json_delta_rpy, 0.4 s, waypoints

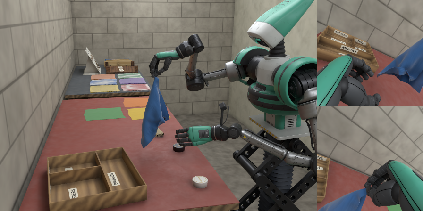R 534 -114 383, 38 -9 -92, 89 -25 39, 0, tips 15 50 120, 20 58 126, 4 54 123, -13 51 121, -28 53 109. L 437 29 161, 35 -86 -37, -94 -34 -8, 40, tips 15 -19 124, 21 -74 125, 4 -75 125, -13 -75 122, -28 -77 109. Base. Camera 741 1238 641, -15 -95 -28, -99 16 0

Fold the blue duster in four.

{"right": {"position": {"x": 1.8, "y": -2.1, "z": 1.5}, "rotation": {"roll": 0.0, "pitch": 0.7, "yaw": -5.4}, "thumb": {"thumb_x": 3.1, "thumb_y": 12.5, "thumb_z": -6.4}, "index": {"index_x": -0.6, "index_y": -15.3, "index_z": -6.1}, "middle": {"middle_x": 0.3, "middle_y": -1.5, "middle_z": -0.8}, "ring": {"ring_x": 0.0, "ring_y": -0.1, "ring_z": 0.0}, "little": {"little_x": 0.1, "little_y": 0.4, "little_z": 0.0}}, "left": {"position": {"x": 0.1, "y": -18.1, "z": -0.7}, "rotation": {"roll": -8.0, "pitch": 0.9, "yaw": 3.0}, "thumb": {"thumb_x": 0.1, "thumb_y": -0.4, "thumb_z": 0.0}, "index": {"index_x": 0.0, "index_y": 0.1, "index_z": 0.0}, "middle": {"middle_x": 0.0, "middle_y": 0.1, "middle_z": 0.0}, "ring": {"ring_x": 0.0, "ring_y": -0.5, "ring_z": 0.0}, "little": {"little_x": 0.1, "little_y": 0.3, "little_z": 0.0}}, "base": {"forward": 0.0, "left": 0.1, "turn_left": 0.0}}
